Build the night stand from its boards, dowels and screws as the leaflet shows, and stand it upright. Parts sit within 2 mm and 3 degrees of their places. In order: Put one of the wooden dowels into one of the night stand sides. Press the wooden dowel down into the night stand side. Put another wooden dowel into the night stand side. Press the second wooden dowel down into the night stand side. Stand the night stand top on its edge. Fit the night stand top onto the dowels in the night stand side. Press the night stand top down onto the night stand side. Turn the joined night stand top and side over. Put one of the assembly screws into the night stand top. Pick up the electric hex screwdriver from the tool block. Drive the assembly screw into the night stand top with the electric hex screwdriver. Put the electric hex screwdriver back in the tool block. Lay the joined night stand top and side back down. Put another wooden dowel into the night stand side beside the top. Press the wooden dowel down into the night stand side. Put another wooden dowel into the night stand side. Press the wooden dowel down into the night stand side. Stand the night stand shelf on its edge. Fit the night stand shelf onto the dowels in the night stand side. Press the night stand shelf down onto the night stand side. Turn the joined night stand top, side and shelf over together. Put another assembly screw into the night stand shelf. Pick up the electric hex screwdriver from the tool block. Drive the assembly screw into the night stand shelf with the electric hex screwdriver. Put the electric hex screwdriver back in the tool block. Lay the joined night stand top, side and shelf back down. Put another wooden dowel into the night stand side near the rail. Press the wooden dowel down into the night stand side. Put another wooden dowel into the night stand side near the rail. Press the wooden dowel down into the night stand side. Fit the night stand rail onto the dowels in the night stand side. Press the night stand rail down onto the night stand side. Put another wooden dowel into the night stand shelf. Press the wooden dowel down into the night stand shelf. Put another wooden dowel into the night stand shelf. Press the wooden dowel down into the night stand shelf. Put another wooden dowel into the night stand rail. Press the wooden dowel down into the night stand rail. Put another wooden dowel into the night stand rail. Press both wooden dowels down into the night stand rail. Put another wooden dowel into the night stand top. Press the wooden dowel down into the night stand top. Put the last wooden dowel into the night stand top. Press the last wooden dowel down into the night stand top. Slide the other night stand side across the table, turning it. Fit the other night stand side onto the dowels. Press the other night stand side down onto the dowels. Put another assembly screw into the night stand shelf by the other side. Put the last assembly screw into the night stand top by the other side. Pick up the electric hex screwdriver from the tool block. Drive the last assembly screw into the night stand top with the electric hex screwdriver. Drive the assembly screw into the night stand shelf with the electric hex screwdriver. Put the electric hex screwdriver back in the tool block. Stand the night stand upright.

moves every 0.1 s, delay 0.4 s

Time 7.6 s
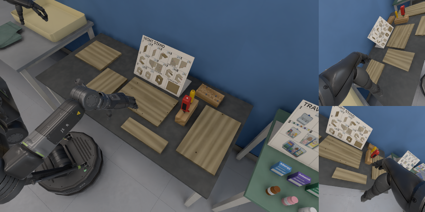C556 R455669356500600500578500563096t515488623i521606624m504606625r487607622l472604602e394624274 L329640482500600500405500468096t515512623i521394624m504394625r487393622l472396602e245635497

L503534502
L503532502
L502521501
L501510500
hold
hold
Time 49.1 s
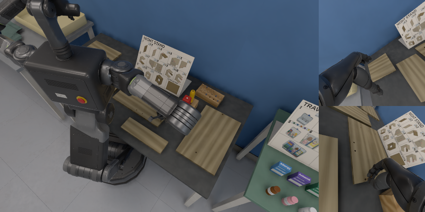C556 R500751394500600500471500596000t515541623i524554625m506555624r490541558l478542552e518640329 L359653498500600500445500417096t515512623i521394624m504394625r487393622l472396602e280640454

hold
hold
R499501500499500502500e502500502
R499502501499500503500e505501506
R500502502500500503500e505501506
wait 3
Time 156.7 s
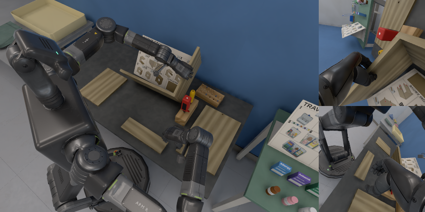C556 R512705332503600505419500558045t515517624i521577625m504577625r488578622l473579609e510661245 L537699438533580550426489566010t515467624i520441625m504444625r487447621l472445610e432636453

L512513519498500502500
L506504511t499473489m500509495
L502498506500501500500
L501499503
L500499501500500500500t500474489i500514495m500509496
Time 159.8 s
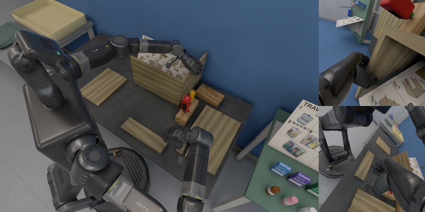C556 R513705332503600505419499559045t515517624i521577625m504577625r488578622l473579609e510661245 L551710456528586543427490568035t515478624i521429626m504429625r487428622l472426609e446652441

R543503463499517501500 L480471480499500500500e480473518
R544503463499517501500 L471476475e473471521
R543503464499517500500 L463482474e468474522
R542502465499517500500 L460487475e470478519
R538502468499515500500 L462489478e473479514
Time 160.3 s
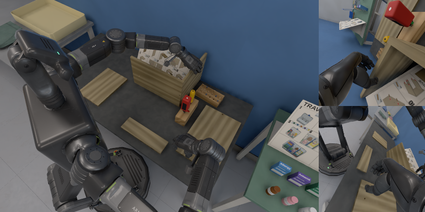C556 R525706321502600504430499571045t515517624i521577625m504577625r488578622l473579609e506659239 L547701451528586543427490568035t515478624i521429626m504429625r487428622l472426609e442646446

R532502473499513500500 L468491482e477484511
R523501481499509500500 L477493487
R515500487500506500500 L484495492
R507499494 L491496496500500500500
hold
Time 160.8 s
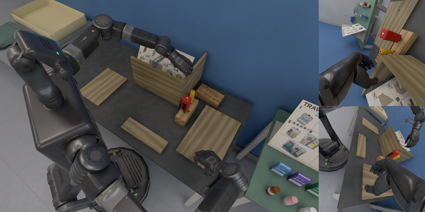C556 R545708304502600502451499587045t515517624i521577625m504577625r488578622l473579609e502655233 L531693439529586542427491568035t515478624i521428626m504429625r487428622l472426609e428634455

hold
hold
hold
Rt500497500i501504501m500502500r500499500
Rt500488501i501514502m500509501r500485494l501493500
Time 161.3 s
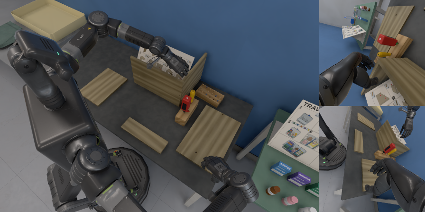C556 R551709299502600502458499591045t515517624i521577625m504577625r488578622l473579609e502655233 L526692436528586542427491568035t515478624i521429626m504429625r487428622l472426609e423631457

Rt500478500i502519501m501519501r501467476l504473491
Rt500476498i502523497m502525500r502466457l507460470
Rt500482498i502515497m502520499r501481455l504470455
Rr500495472l502488465
Rr501500492l500500481
Rr501500498
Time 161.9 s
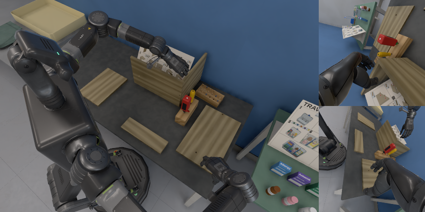C556 R551709299502600502458499591077t515501625i522594627m504591626r489551605l475559604e502655233 L526692436528586542427491568035t515478624i521429626m504429625r487428622l472426609e424631457

Rr501500498
Rr500501497 B503499506
Rr500500498 B507499517
B512498530
Rr500500499 B517497541
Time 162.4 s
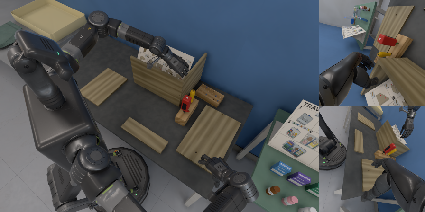C556 R551709299502600502458499591096t515488623i524606624m506606625r490540569l479539561e502655233 L526692436528586542427491568035t515478624i521429626m504429625r487428622l472426609e424631457

B522496552
B526496562
B529495569
B531495574
B532495577
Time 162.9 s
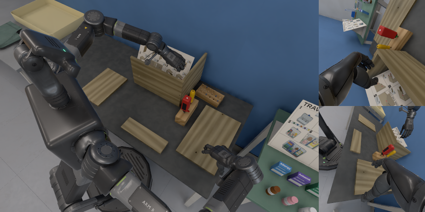C556 R559708315502600503449499586096t515488623i524606624m506606625r490540566l479539560e514655242 L520692449524586545421491560035t515478624i521428626m504429625r487428622l472426609e418631460

B533496579
B533496580
B532496576
R498498499500501499500 B530495572
B527495566
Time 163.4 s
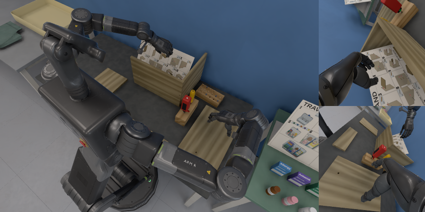C556 R574709361501600503428499570096t515488623i524606624m506606625r490540566l479539560e548656277 L502692480511586550408491537035t515478624i521428626m504429625r487428622l472426609e401631464

B524496557
L498498498 B520497547
B515498535
B509498523
B504499511
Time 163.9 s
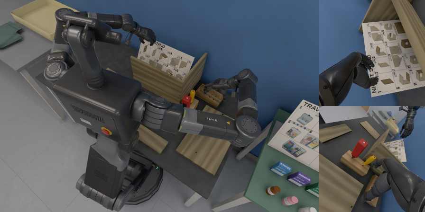C556 R576709410501600503413499549096t515488623i524606624m506606625r490540566l479539560e573655323 L475692506498586551401491512035t515478624i521428626m504429625r487428622l472426609e381631463

hold
hold
hold
hold
hold
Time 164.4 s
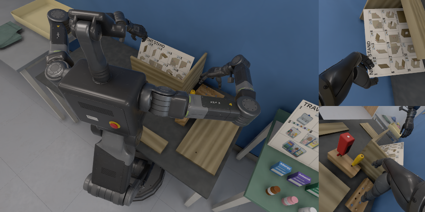C556 R573709427501600503409499541096t515488623i524606624m506606625r490540566l479539560e580655344 L463692513493586550400491503035t515478624i521429626m504429625r487428622l472426609e373631461

hold
hold
hold
hold
hold
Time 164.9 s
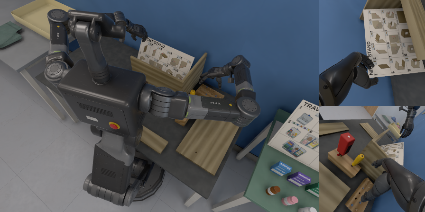C556 R573709427501600503409499541096t515488623i524606624m506606625r490540566l479539560e580655345 L464692513493586550400491503035t515478624i521428626m504429625r487428622l472426609e373631462

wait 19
R506509500500504500500t500511502i500491501m500494500 L499501499
R514521501500508500500t500517502i500485501m500489500 L499502498
R523536502499512500500t500516501i500486501m500488500 L499504497
R528544503499515500500t500511500i500488500m500488500 L500505496
R532549503499517500500t500510500i500488500m500488500 L499506496
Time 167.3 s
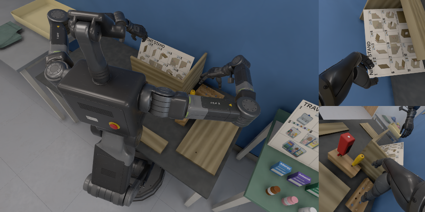C556 R573709427501600503409499541096t515488623i524605624m506606625r490540566l479539560e580655345 L464692513493586550400491503035t515478624i521428626m504429625r487428622l472426609e373631462

R532549503499517500500t500513500i500489500m500488500 L499506496
R530545503499516500500t500513500i500488500m500488500 L498506496
R525538502499513500500t500510500i500488500m500488500 L499506496
R518527501500510499500t500509500i500487500m500488500 L499504497
R512518501500507499500t500509500i500494500m500488500 L499503497
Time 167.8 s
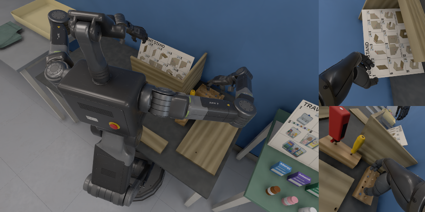C556 R586728428500600501420499561059t515510625i524582626m506587625r490540566l479539560e579661347 L464695512493586551400491503035t515478624i521428626m504429625r487428622l472426609e373632462

R506508501t500503500i500495500m500495500
Rt500504500m500495500
Rt501508498i499494499m500496499r500500499l500501499
Rt500502500i500499500m500498500r499500500
Rt500501500i500501500m500499500
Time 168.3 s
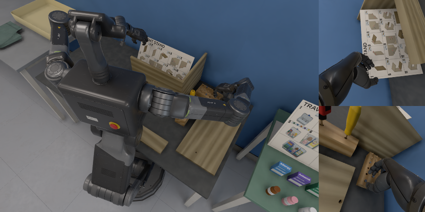C556 R596743429500600500433500574026t515526625i524566626m506568625r490540566l479539560e577669352 L464697511493586551400491503035t515478624i521428626m504429625r487428622l472426609e373633462

Rt500498500
Rt500499500
Rr501500500
hold
hold
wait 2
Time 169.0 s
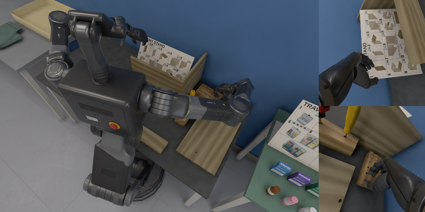C556 R597744429500600500433500574020t515529624i524564626m506564625r490540566l478540559e577669353 L464697510493586550400491503035t515478624i521428626m504429625r487428622l472426609e373633462

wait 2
R500505498t500502500i500499500m500499500
R501511496t501511497i499494498m500495498r500500499
R500514496t500502500i500497500m500498500r499500500
R499512498t501507498i500496499m500497499
R499510499t502518493i499491497m500492496r500500498l501500498e498502504
R499508499t500500501i500499500m500499500r501500500l501499500
Rt500503500i500498500m500498500r500500499l500500499
R499503500t499496502i500502501m500502502r500501498l500500498
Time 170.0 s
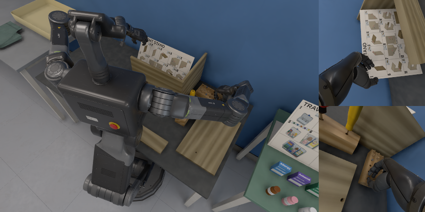C556 R597748428500600500433500574011t515535623i523561625m506561625r490540566l478540559e576671354 L464697510493586550400491503035t515478624i521428626m504429625r487428622l472426609e373633462

R499501500t500502499i500499500m500499500r500500497
Rt500503499i500498500m500498500r500500497l501500498
Ri500499500r500500497l501501498
Rt500501500m500499500r500500497l500501498
Rt500504499r500501497l500500498
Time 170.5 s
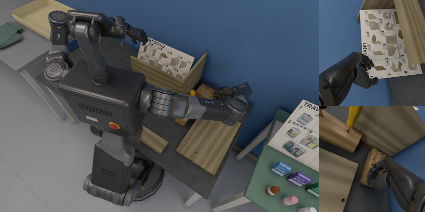C556 R597751428500600500433500574004t516539623i523557624m506558624r490541563l479539557e576672355 L464697510493586551400491503035t515478624i521428626m504429625r487428622l472426609e373633462

R499500499t500506498i500498500m500498499l500500498
R499499499r500501498l500501498
Rt501507498m500497499r499501498l500501498
hold
Ri499497499r500501498l500501499
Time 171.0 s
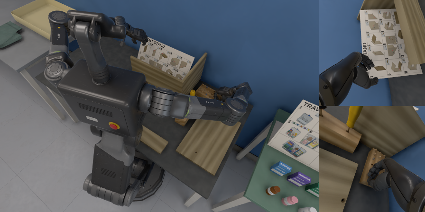C556 R597751428500600500433500574003t516539623i523557624m506557624r490541559l479540554e576672355 L464697510493586550400491503035t515478624i521428626m504429625r487428622l472426609e373633462

Rm500497499r500501499
hold
hold
hold
hold
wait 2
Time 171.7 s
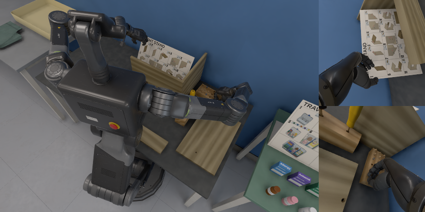C556 R597750428500600500433500574001t517540623i523556625m506557624r490543556l478542551e576672355 L464697510493586550400491503035t515478624i521428626m504429625r487428622l472426609e373633462

hold
R499497500
R499494500t500505498
R499489500t499503499i500499500m500498499
R499485499t499501500m500499500r500500501
R499483499l501499501
R499482499r500499502l501499502
R499481500t500503499m500498499
R499481500
R499484500r500500501
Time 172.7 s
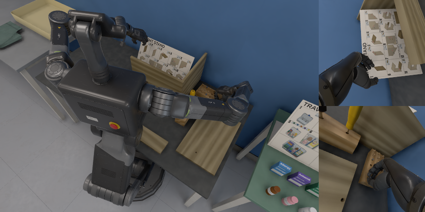C556 R597748428500600500433500574002t516539623i524557625m506557624r490543556l478542551e576670354 L464697511493586550400491503035t515478624i521428626m504429625r487428622l472426609e373633462

R499489499
R499493499
hold
hold
R499499499
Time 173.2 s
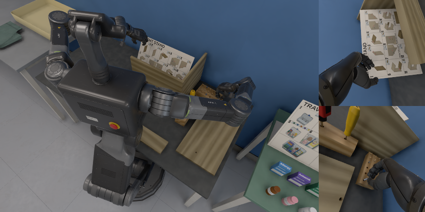C556 R597740428500600500433500574002t516539623i524557625m506557625r490542559l479541553e578667351 L464697511493586550400491503035t515478624i521428626m504429625r487428622l472426609e373633462

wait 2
R499499502
R498499504
R498499507t501502500l500499501
R498500508r500500501
R498502506
R498504503
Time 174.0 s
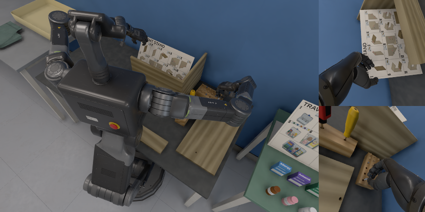C556 R597739429500600500433500574002t516539623i524557625m506557625r490542559l479541553e578666351 L464697510493586550400491503035t515478624i521428626m504429625r487428622l472426609e373633462

R499503500
R499502499m500499500
R499501499
hold
R499500500t499503499i500498500
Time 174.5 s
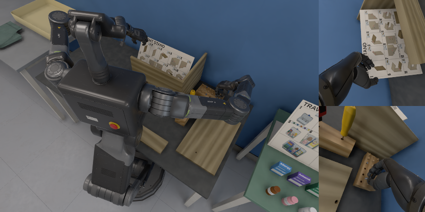C556 R597740431500600500433500574002t517539624i524557625m506556624r490542560l478540554e577668354 L464697511493586550400491503035t515478624i521428626m504429625r487428622l472426609e373633462

hold
Rm500498500
hold
Rm500498499
Rt500503499
